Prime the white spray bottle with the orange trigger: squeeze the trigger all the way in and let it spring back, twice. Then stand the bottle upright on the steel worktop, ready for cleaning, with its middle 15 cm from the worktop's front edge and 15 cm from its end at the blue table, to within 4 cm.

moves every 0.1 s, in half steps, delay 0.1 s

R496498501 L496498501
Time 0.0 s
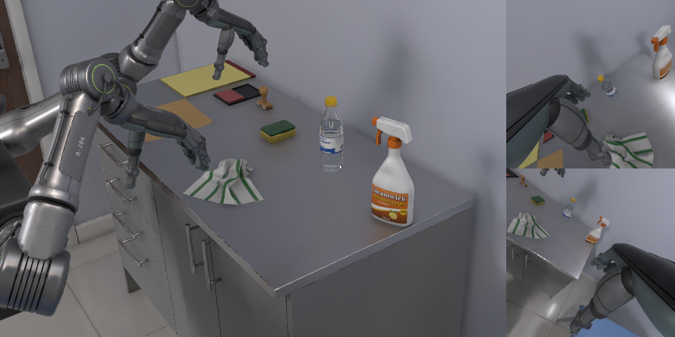C530 R448658531500600500585500553114t518487647i525624648m505625649r485625645l467623622e404658455 L482657652500600500415500447114t518513647i525376648m505376649r485375645l467377622e400661657

R496494501e509500501 L496496500
R496486501e507494502 L496488500e499488496
R496474501e507480502 L494476500e499478496
R496462501e509470501 L494464502e499464498
R496450501e504456500 L494452502e499450496
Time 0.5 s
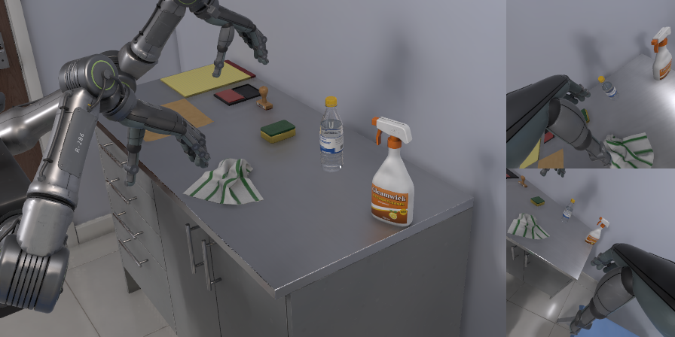C530 R448656531500600500585500553114t518487647i525624648m505625649r485625645l467623622e404657455 L482654652500600500415500447114t518513647i525376648m505376649r485375645l467377622e400659657

R496440501e490440502 L496442501e495436493
R496432501e476428505 L496434500e491426488
R496436501e486434503 L494436500e493432492
R496440501e501444502 L494440500e496440495
R497444503e511452500 L496446501e499446496
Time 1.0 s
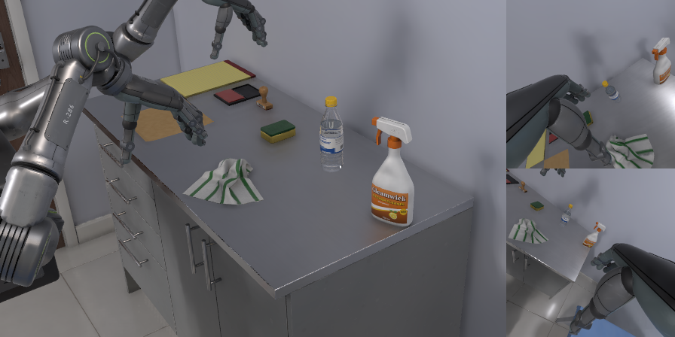C530 R448644531500600500585500553114t518487647i525624648m505625649r485625645l467623622e400643456 L482642652500600500415500447114t518513647i525376648m505376649r485375645l467377622e399646656

R499442503e504446500 L499444503e498440494
R496444501e509450501 L496446501e499444496
R496442500e506450500 L494442500e498442494
R494446500e513456500 L492446501e501448497
R496444501e507450502 L494446502e498444494
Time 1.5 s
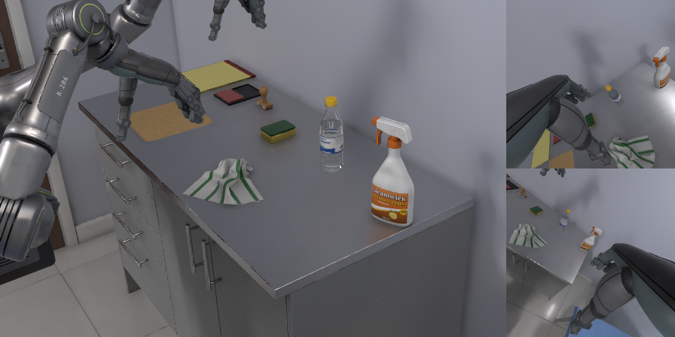C530 R448632531500600500585500553114t518487647i525624648m505625649r485625645l467623622e400632456 L482630652500600500415500447114t518513647i525376648m505376649r485375645l467377622e399635656

R497448503e513454500 L496450501e500448496
R497446503e511452500 L496448501e500446496
R496442501e506448500 L494444500e498442494
R496442501e506448500 L494444500e498442494
R496442500e504448500 L494442500e498440494
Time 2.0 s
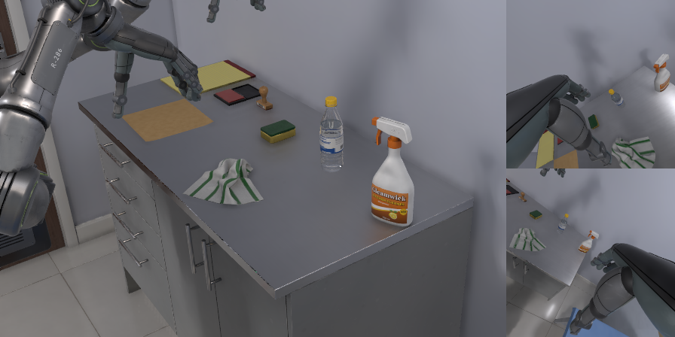C530 R448621531500600500585500553114t518487647i525624648m505625649r485625645l467623622e400620456 L483619652500600500415500447114t518513647i525376648m505376649r485375645l467377622e399624656

R496446501e513456500 L494446500e499446496
R496446501e513454500 L496446501e499446496
R496446501e513454500 L496448501e500446496
R496446501e513454500 L496448501e500446496
R496452501e527464498 L494452500e504456499
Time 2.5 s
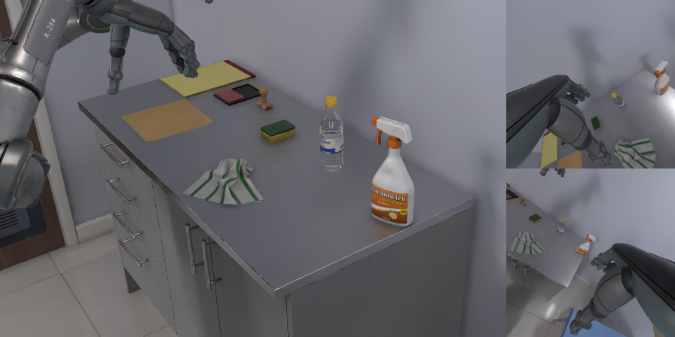C530 R448609531500600500585500553114t518487647i525624648m505625649r485625645l467623622e400609456 L483608652500600500415500447114t518513647i525376648m505376649r485375645l467377622e399612656

R496460501e542478497 L494462500e507466502
R496474501e536490499 L494476500e504478500
Re522496501 L496490501
hold
hold
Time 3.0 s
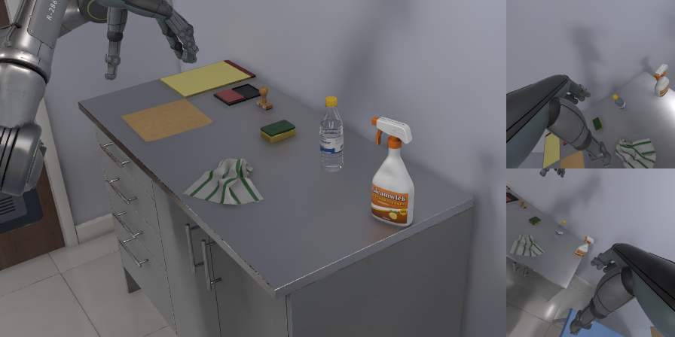C530 R448604531500600500585500553114t518487647i525624648m505625649r485625645l467623622e405604455 L483602652500600500415500447114t518513647i525376648m505376649r485375645l467377622e400606657

hold
hold
hold
R518500508504506499500t500501500i500499500m500499500r500499500l500499500
R542504514507512495500i500498501m500499500r500496500l500497501
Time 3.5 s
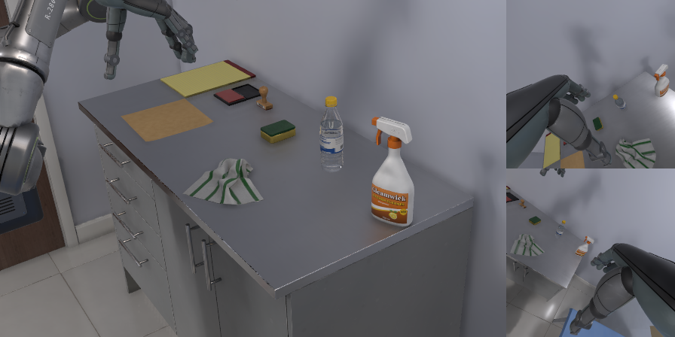C530 R448603531500600500585500553114t518487647i525624648m505625649r485625645l467623622e404603455 L482602652500600500415500447114t518513647i525376648m505376649r485375645l467377622e400606657

R570510521512520493500t500510503i500494502m500495501l500498501
R588514525516524492500t500502501i500498501m500497500
R605518529522528490500i500499500
R611520529523530487500l500499501
R600518527521526488500e553526510
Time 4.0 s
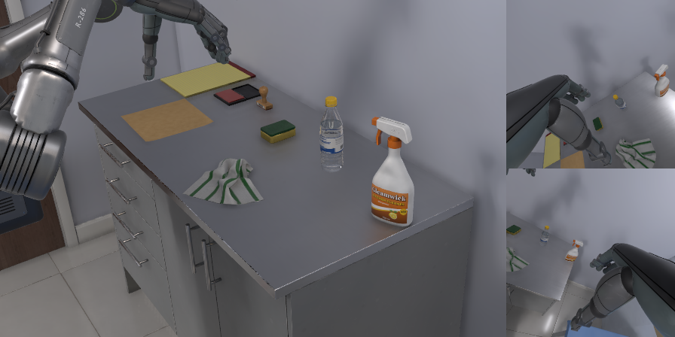C530 R466607536505599511592491538110t518491648i525618650m505621649r485621645l467620624e412607457 L482602652500600500415500447114t518513647i525376648m505376649r485375645l467377622e400606657

R579514522517522489500l501500500e535516508
R560510518514518491500i500505498l500501500e552536515
R554508518514516491500e575556519
R572514522517518489500e566552518
R597524526523524487500e551544515
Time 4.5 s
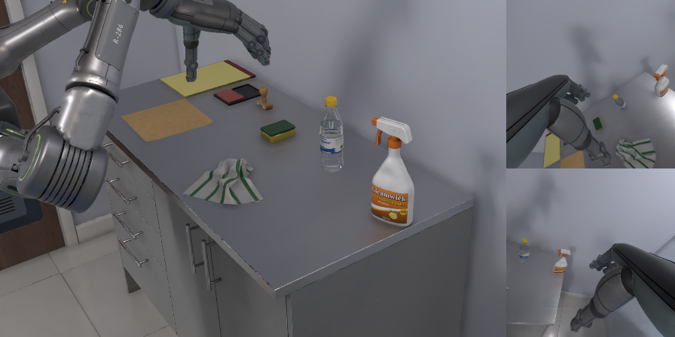C530 R483610541514597522596481523110t518491648i525616651m505621649r485621645l467621624e425615460 L482601652500600500415500447114t518513647i525376648m505376649r485375645l467377622e400606657

R613530528529526485500e540542511
R616534529532528484500e547552512
R615536528534528481500e548560514
R613538528535526480500e553572516
R610542527535524480500
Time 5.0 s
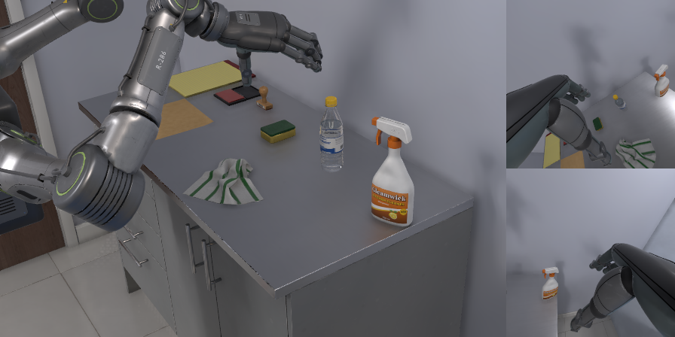C530 R505616546527589536596471501110t518491648i525616651m505621649r485621645l467621624e435625463 L483602652500600500415500447114t518513647i525376648m505376649r485375645l467377622e400606657

R605546525537522480500
R598550523537522480500
R593552521539520479500
R585556522539518479500
R578560520541516478500
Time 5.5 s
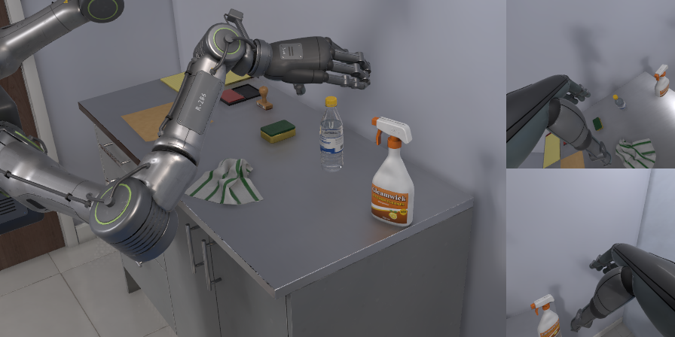C530 R532626553546570554589461475110t518491648i525616651m505621649r485621645l467621624e445642466 L483602652500600500415500447114t518513647i525376648m505376649r485375645l467377622e400606657

R572564520540514476500
R565570519540512476500
R556576520540510476500
R546584519542508476500
R536596521542504476500
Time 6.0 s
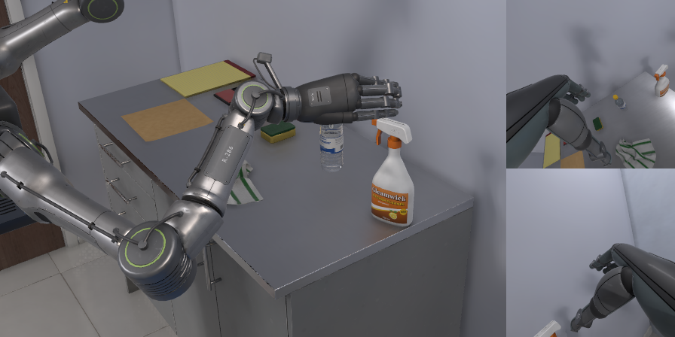C530 R547640558561544566579458455110t518491648i525616651m505621649r485621645l466621624e450666471 L483602652500600500415500447114t518513647i525376648m505376649r485375645l467377622e400606657

R524606525540502476500
R514616533539498479500
R505622541537496480500
R497626550532494482500
R492624559526492484500
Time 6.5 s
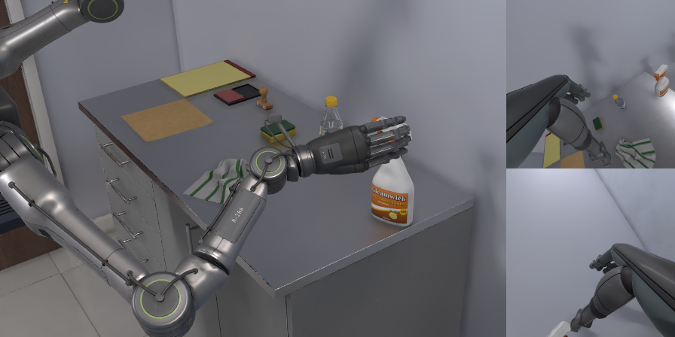C530 R553662564565514575573461444110t518491648i525616651m505621649r485621645l466621624e447699481 L483602652500600500415500447114t518513647i525376648m505376649r485375645l467377622e400606657

R491612567519492489500
R495596572512492493500
R501572570507494497500
R505550564504496499500
R507530553
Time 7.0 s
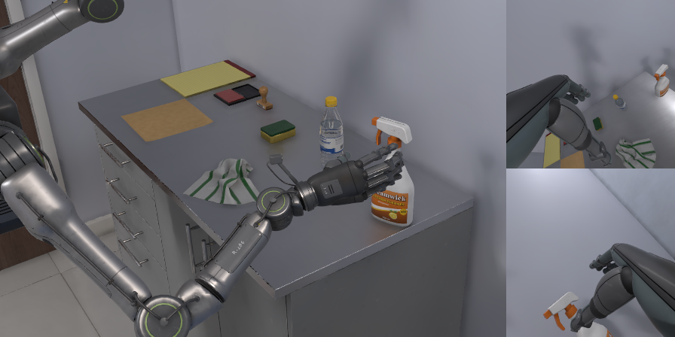C530 R553683579562500579573462443110t518491648i525616651m505621649r485621645l466621624e440725499 L483602652500600500415500447114t518513647i525376648m505376649r485375645l467377622e400606657

R505518543500498500500
R503508526500498500500
hold
hold
L494498500
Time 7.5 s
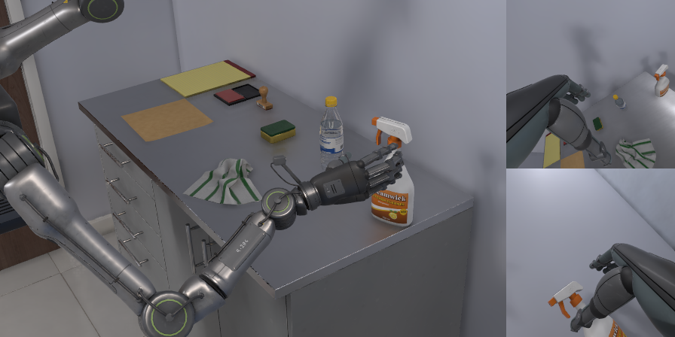C530 R554686586560500580574462444110t518491648i525616651m505621649r485621645l466621624e441730509 L483602652500600500415500447114t518513647i525376648m505376649r485375645l467377622e400606657

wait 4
R496494500
R494494500
hold
hold
hold
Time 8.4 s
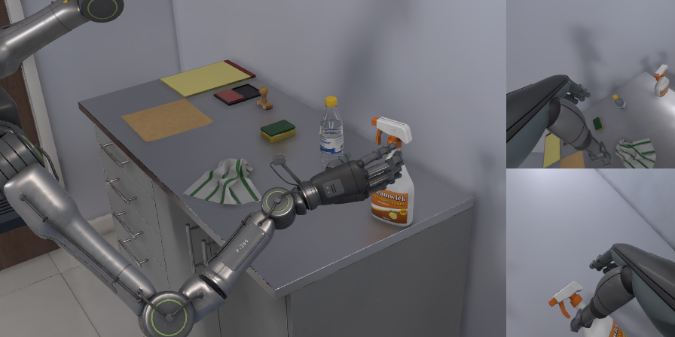C530 R554686586561500580574462444110t518491648i525616651m505621649r485621645l466621624e441730509 L483602652500600500415500447114t518513647i525376648m505376649r485375645l467377622e400606657

R504496511
R514498520
R524500536
R531504544
R539502552500502500500
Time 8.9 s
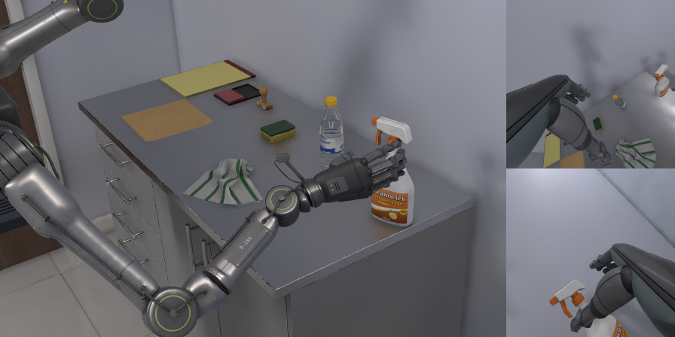C530 R557687589560500580574462444110t518491648i525616651m505621649r485621645l466621624e442730513 L483602652500600500415500447114t518513647i525376648m505376649r485375645l467377622e400606657

R542504555
R539500554
R536498551
R529496543
R523496534
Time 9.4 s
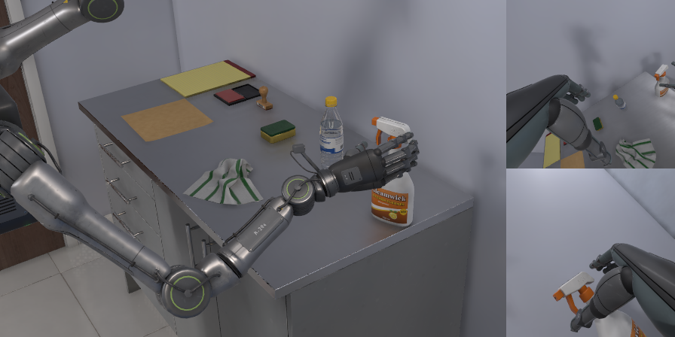C530 R565688600561500579573462444110t518491648i525616651m505621649r485621645l466621624e448729527 L483602652500600500415500447114t518513647i525376648m505376649r485375645l467377622e400606657

R516496526
R511496519
hold
R500496506
hold
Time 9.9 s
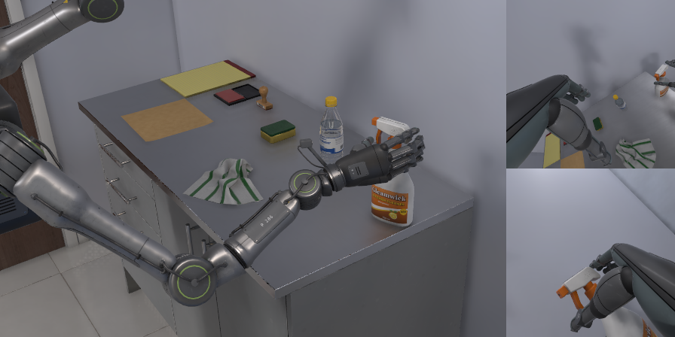C530 R570688605561500579573462443110t518491648i525616651m505621649r485621645l466621624e450727534 L483602652500600500415500447114t518513647i525376648m505376649r485375645l467377622e400606657

R496496501
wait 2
Rt500504500i500504498m500497500r500497500
Rt500507500i500500498m500493500r500493500l500497501
Rt500509500i500497498m500490500r500490500l500495503
Rt500510500i500494499m500490500r500490500l500495503
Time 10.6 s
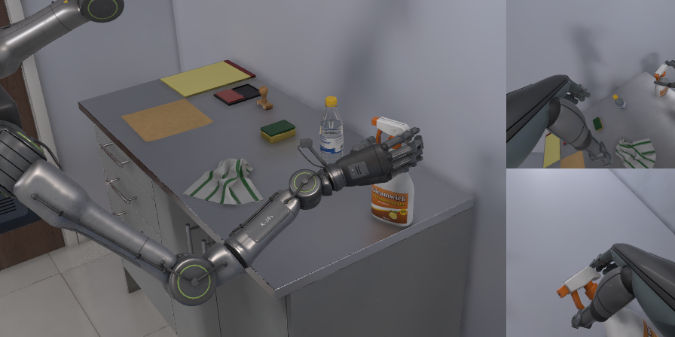C530 R570688606561500579573462443101t518497648i525615651m505616649r485616645l467619624e450727534 L483602652500600500415500447114t518513647i525376648m505376649r485375645l467377622e400606657

Rt500510500i500493499m500490500r500490500l501494503
Rt500511500i500491500m500490500r500490500
Rt500497500i501490500m500489500r500489500l500494502
Rt500505500i500498500m500499500r500498500l500493502
Rt501520500i500494501m500499500l500494502
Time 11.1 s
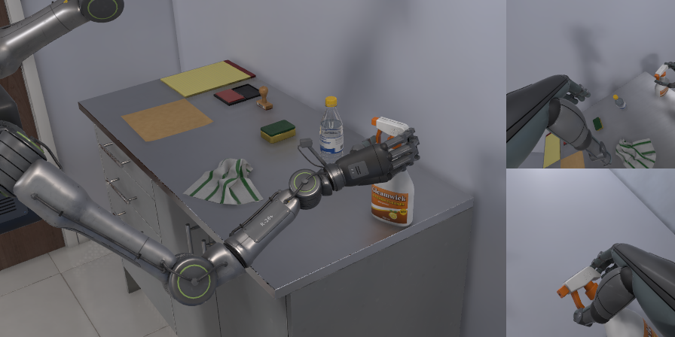C530 R570688606561500579573462443085t518501648i525605649m505603649r485599645l467608629e450727534 L483602652500600500415500447114t518513647i525376648m505376649r485375645l467377622e400606657

Rt501534498i499490500m500497499
Rt501534497i500485500m500493499l499502499
Rt504530496i500480499m500488498l499502499
Rt507527496i499478498m500485498r500496500l499499499
Rt508527496i499477498m500484498r500493500l499497498
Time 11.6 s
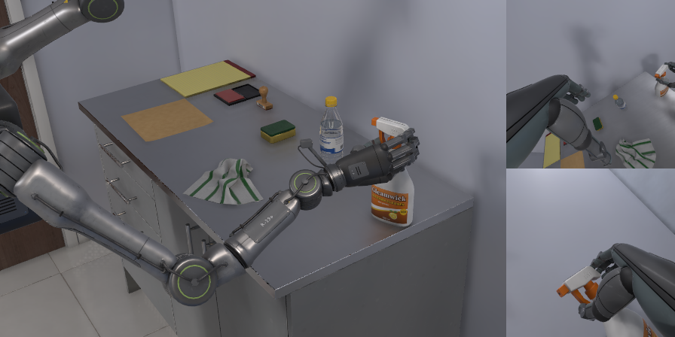C530 R570688605561500579573462443071t514515648i526605649m505603649r485602645l468600632e450727534 L483602652500600500415500447114t518513647i525376648m505376649r485375645l467377622e400606657

Rt509528496m500486499
Ri499480499
hold
Rt509530495m499489498
hold
R494492502t510530495
hold
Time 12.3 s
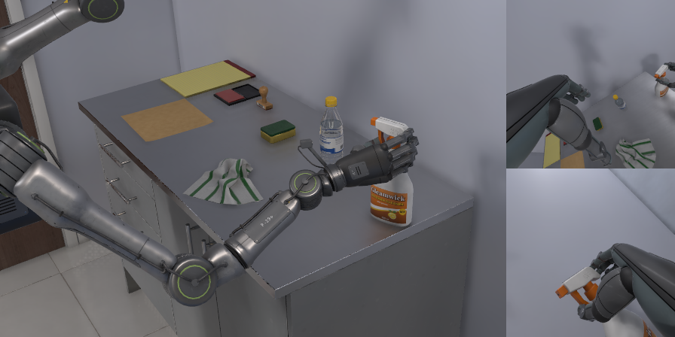C530 R570688605561500579573461444071t514513648i525603649m505601649r485595645l467597630e450727534 L483602652500600500415500447114t518513647i525376648m505376649r485375645l467377622e400606657

hold
Rt511531495
hold
hold
Rt504516499i499490500m500495500
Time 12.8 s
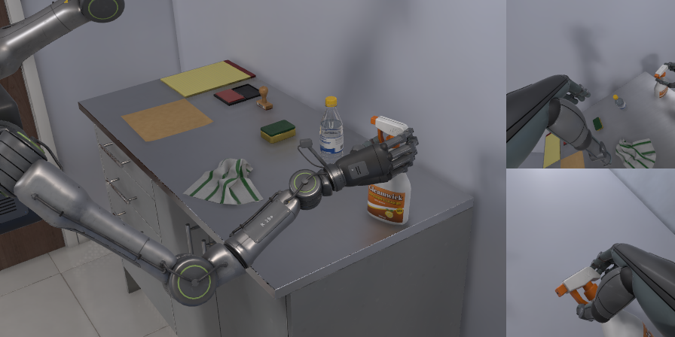C530 R570688606561500579573462444071t517513648i525603649m504600649r485595645l467597630e450727534 L483602652500600500415500447114t518513647i525376648m505376649r485375645l467377622e400606657

Rt499500500i500499500m500500501
Rt499500500i500501500m500501500r500501500l500501500
Rt499502500
Rt499506500i501500500m500500499r500502500l500502500
Rt500506500r500502500l500502500
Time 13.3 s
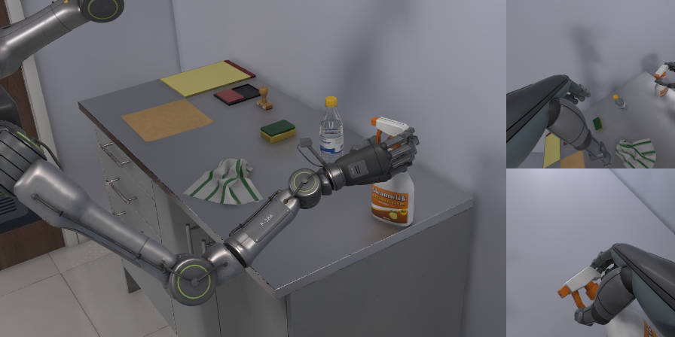C530 R569687606561500579573462443084t517504648i524607649m504604649r485596645l467598630e450727534 L483602652500600500415500447114t518513647i525376648m505376649r485375645l467377622e400606657

Rt500503500i501502500m501502500r500506500l500505500
Rt500498500i501506500m501505500r500512500l500510499
Rt500495500i500509500m501509500r500514500l500513497
Rt501495500m500507500
Ri500501500m500502500l500504499
